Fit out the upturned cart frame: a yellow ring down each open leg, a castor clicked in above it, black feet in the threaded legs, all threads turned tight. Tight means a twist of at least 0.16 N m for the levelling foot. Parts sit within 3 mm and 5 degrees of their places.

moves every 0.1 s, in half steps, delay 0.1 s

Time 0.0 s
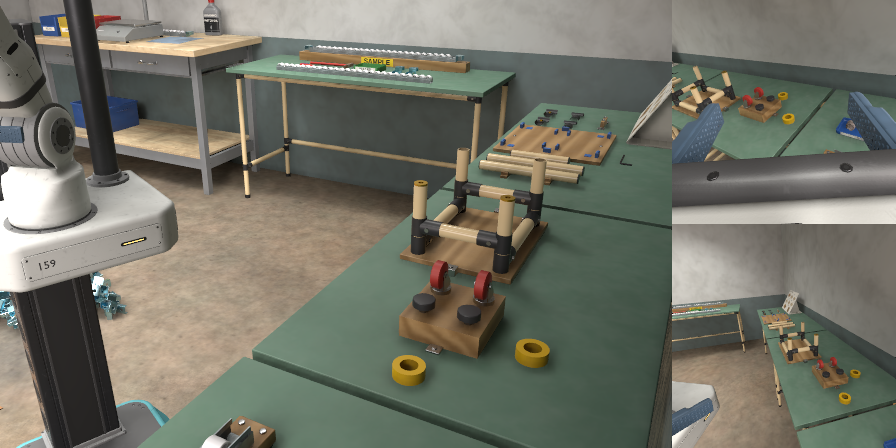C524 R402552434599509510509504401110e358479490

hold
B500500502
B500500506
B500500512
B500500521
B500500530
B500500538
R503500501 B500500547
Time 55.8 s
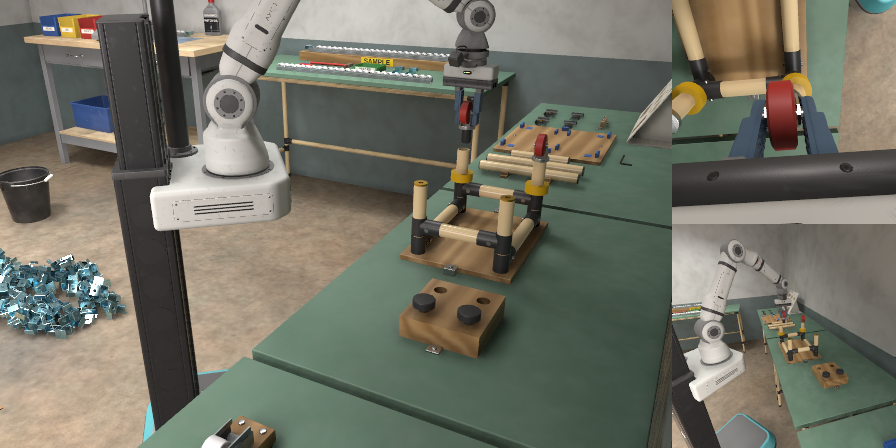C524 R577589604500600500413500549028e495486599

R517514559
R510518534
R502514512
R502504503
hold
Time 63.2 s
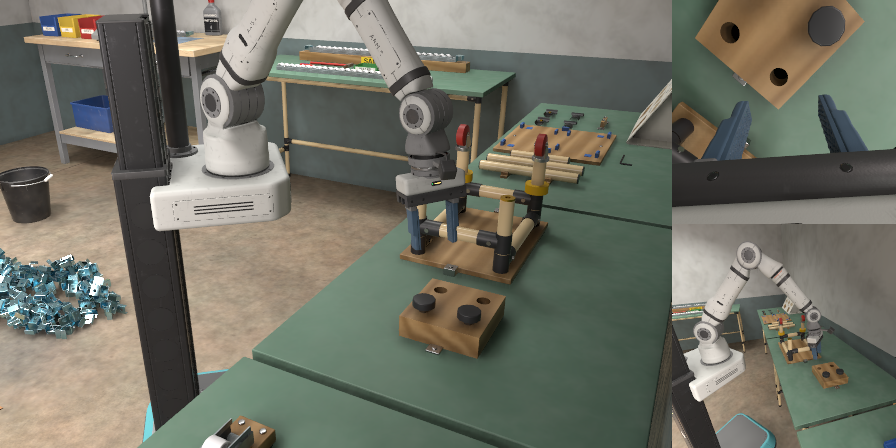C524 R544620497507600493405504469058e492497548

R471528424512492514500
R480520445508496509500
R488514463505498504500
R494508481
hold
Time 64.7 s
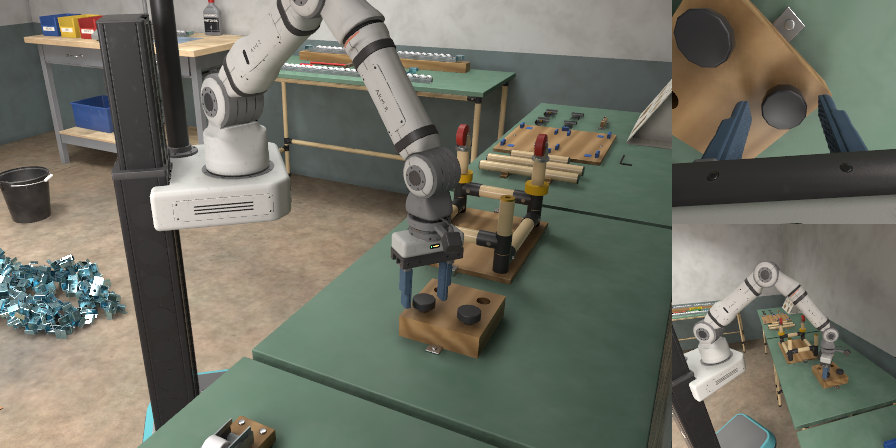C524 R540638484500600500406500465058e497514533

hold
R500500500
hold
R500500500
hold
R500500500500500500491
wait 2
R500486500
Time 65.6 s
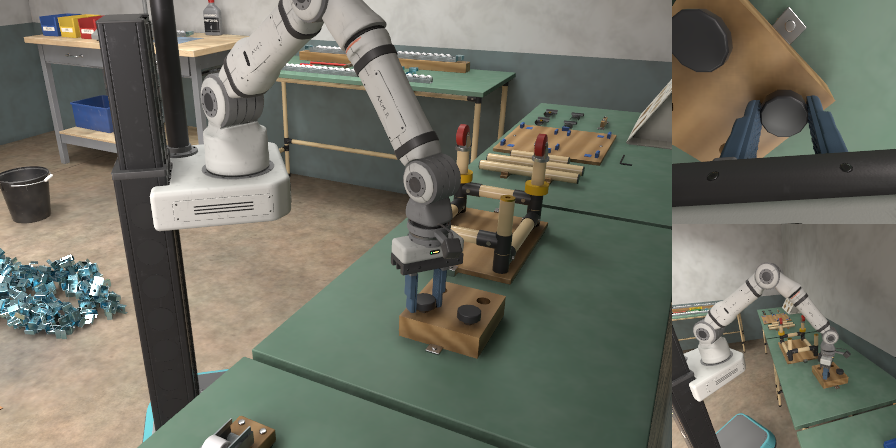C524 R540639483500600500406500465038e497514533

R500468500
R500444500
R502426503
R510412513500496500500
R521406525500490500500
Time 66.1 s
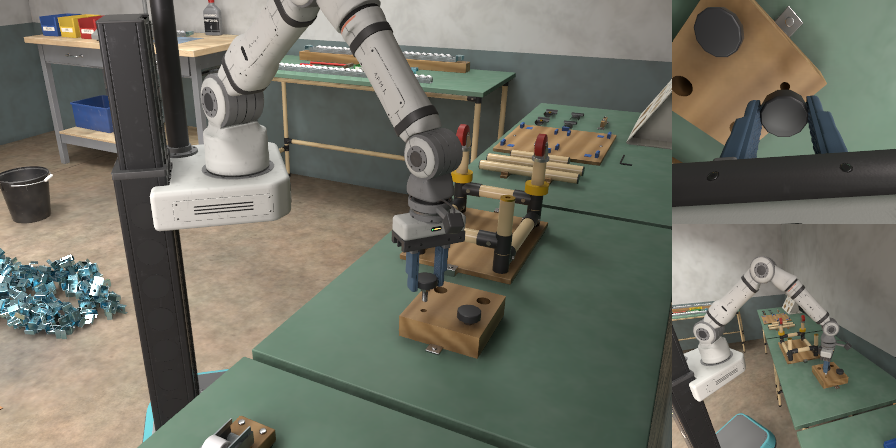C524 R540626484500600500406500465038e494508536

R534412540500486500500
R545422555500482500500
R553436566500476500500
R557446573500472500500
R560456579503470501500
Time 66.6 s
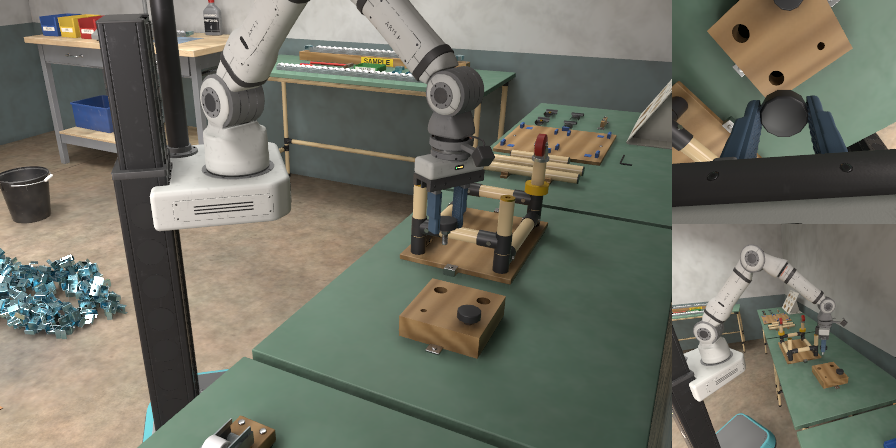C524 R552605499500600499415500448038e493496552

R563462579502468499500
R566472580500468500500
R566478580500468500500
R567484582502474499500
R564488581502480499500
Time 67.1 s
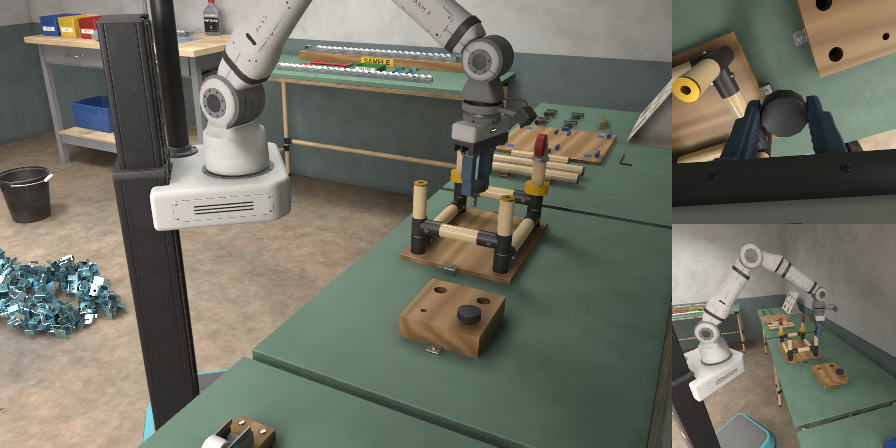C524 R567598519500600499431499428038e497494561

R558494575500486500500
R552500565500490500500
R538502547
R524502530502496499500
R511500515
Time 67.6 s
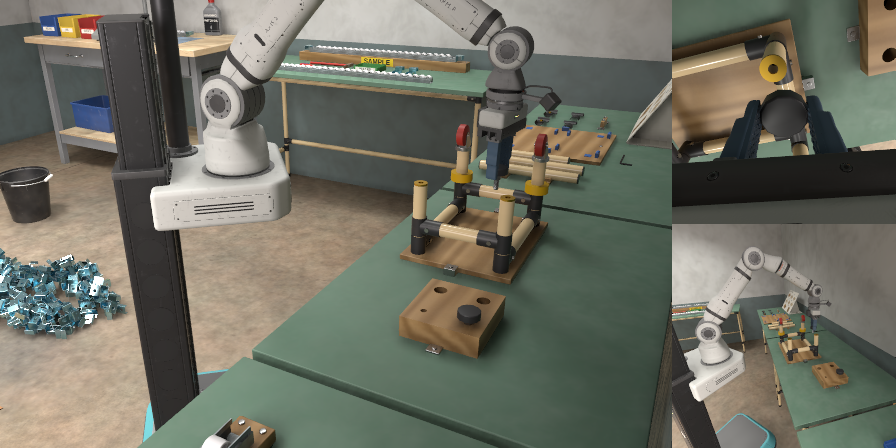C524 R580597536500600500438499421038e504496569

hold
R500500500
hold
R502500499
R508500493
R514502488
R518504483
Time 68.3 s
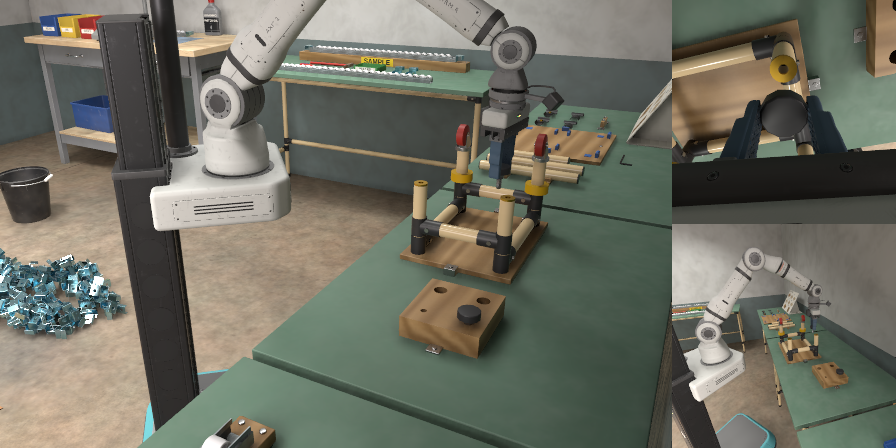C524 R582597536500600500439500421038e506497568

R518506483
R512506489
R506508494
R501508497
R499510498
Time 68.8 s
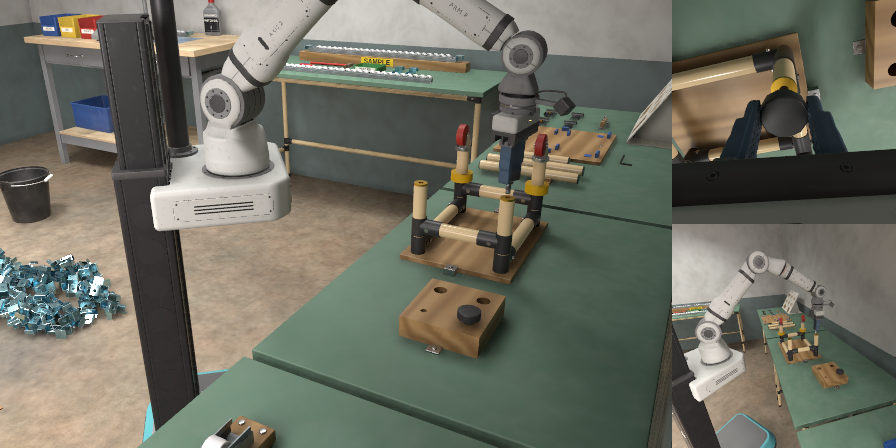C524 R585599533500600500439500421038e508500567

R500510500
R500508500
R500508500
R500508500
hold
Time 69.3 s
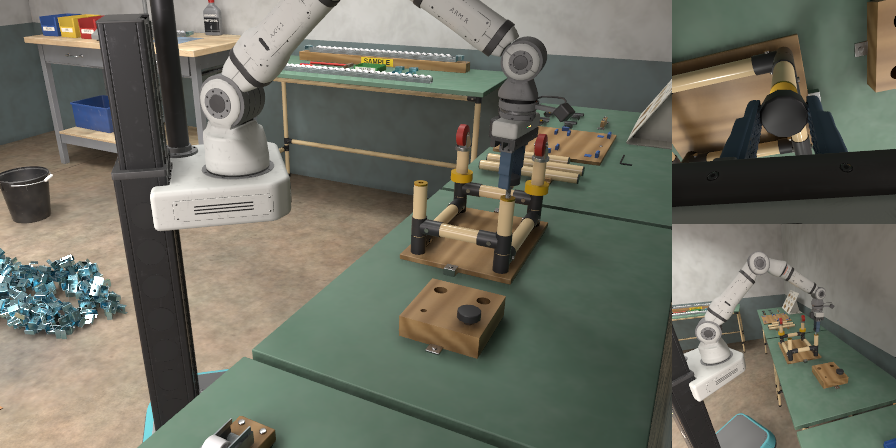C524 R585601533500600500439500421038e509501566

hold
hold
hold
R500508500
R500516500
R500518500
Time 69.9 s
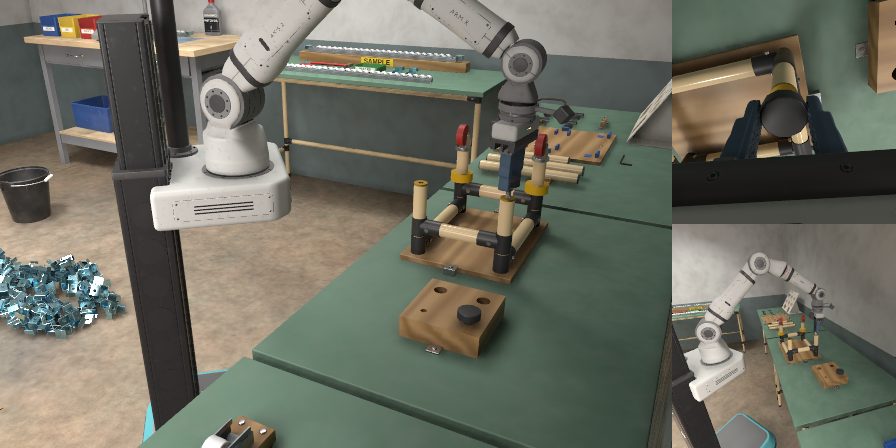C524 R585603533500600500439500421038e509501566

R501512497500508500500
R502506499500546500500
R501506497498590501500
R501506497498612501500
R501506497498618501500
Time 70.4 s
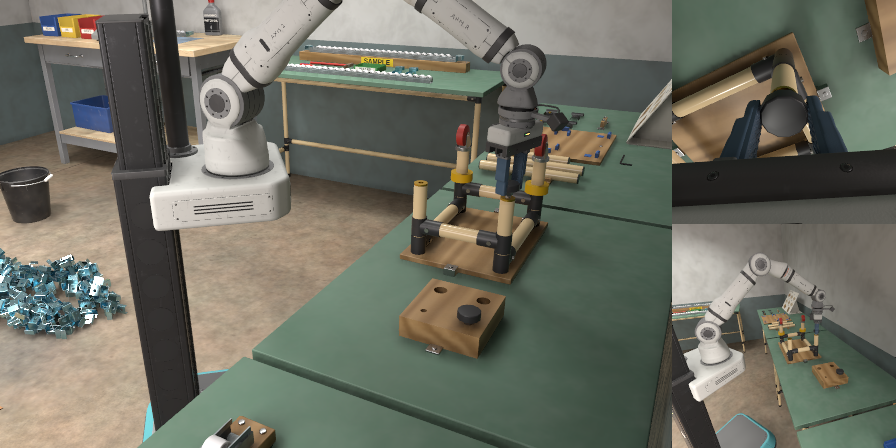C524 R585605533500600501412500452038e510502566

R499506498497618502500
R499506498497618502500
R499506498497618504500
R499506498499618503500
R500506500499618503500
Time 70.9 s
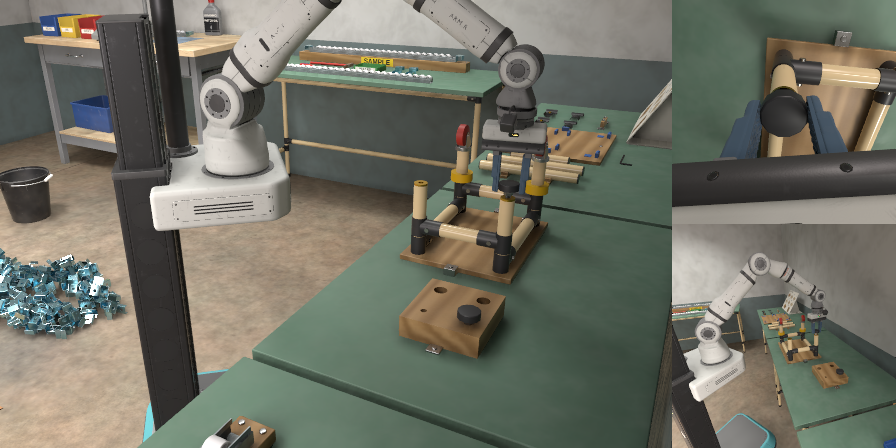C524 R585605533501600500414501552038e510502566

R500506500500618504500
R500506500500618504500
R500506500499618503500
R500506500501618502500
R500506500501620502500
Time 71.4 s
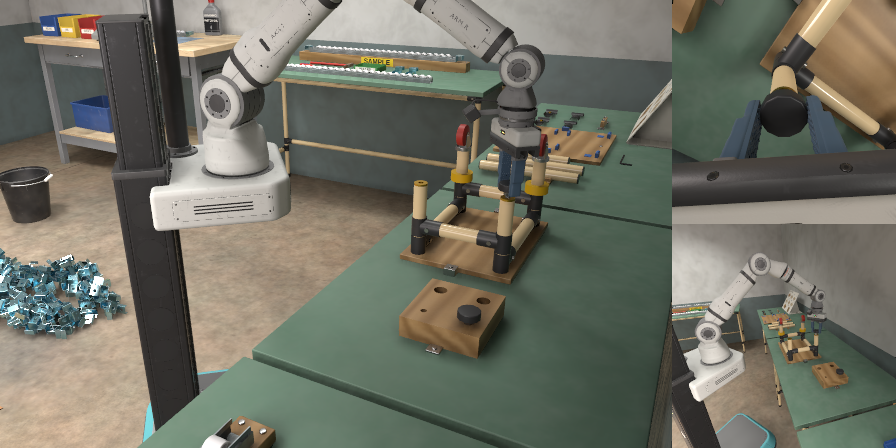C524 R585605533500600499501501600038e510502566

R500506500499620503500
R500506500498618501500
R500506500498618501500
R500506500498618501500
R502506499499618503500
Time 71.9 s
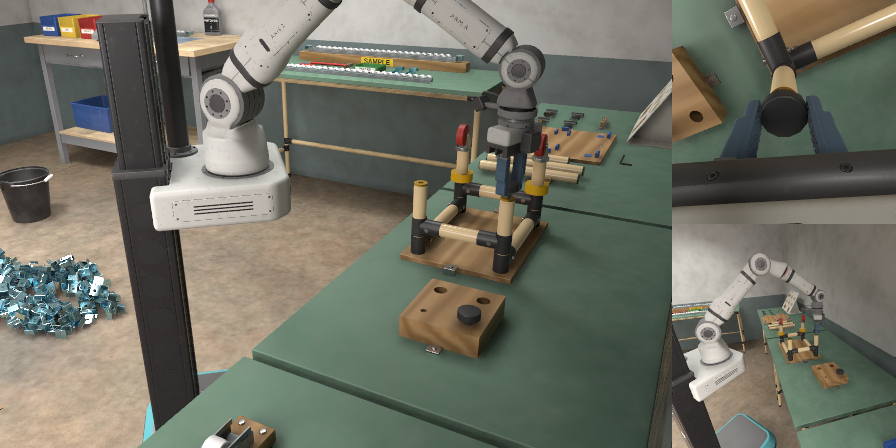C524 R585605533500600500582500558038e510502566

R502506499499618503500
R502506499497618504500
R502506499497618504500
R502506499499618503500
R502506499499618503500
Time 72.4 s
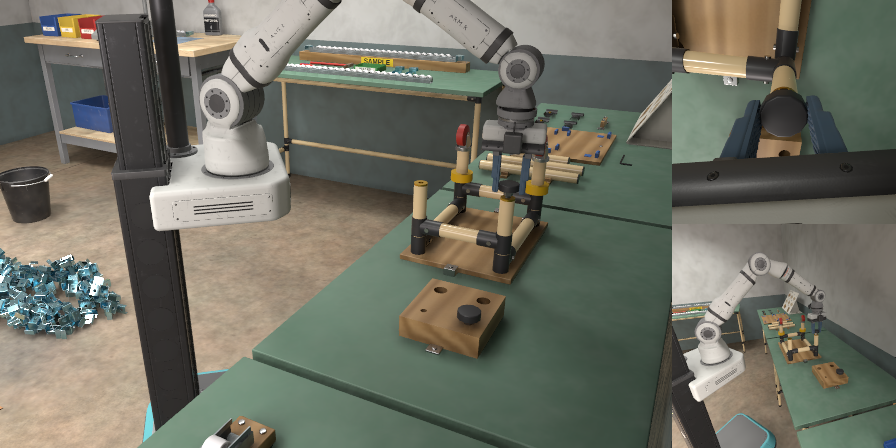C524 R585605533501600500591499458038e510502566

R502506499499618503500
R502506499499618503500
R502506499501618502500
R502506499501612502500
R502506499501572502500
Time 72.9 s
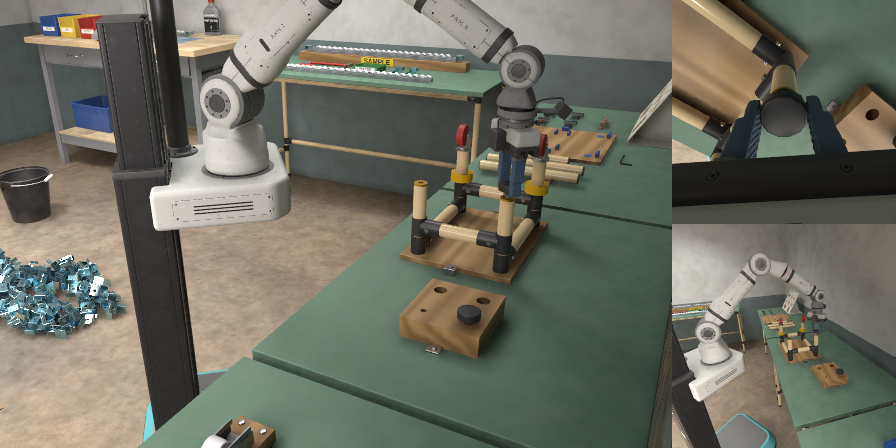C524 R585605533500600499510499400038e510502566

R502506499501530502500
hold
hold
R502506499502454499510
R500504500502408499509
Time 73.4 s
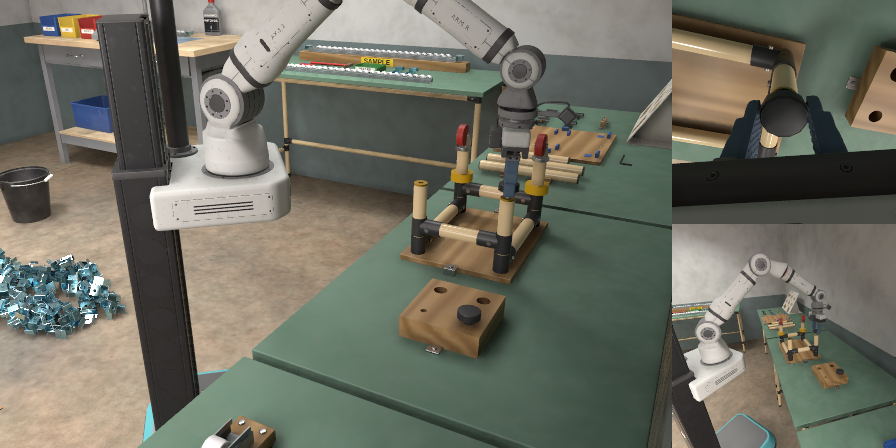C524 R585605533500600500480500402038e510502566

R500502500502384499500
R500500500502382499500
R498498501502382499500
R498498501502384499500
R500500500503384501500
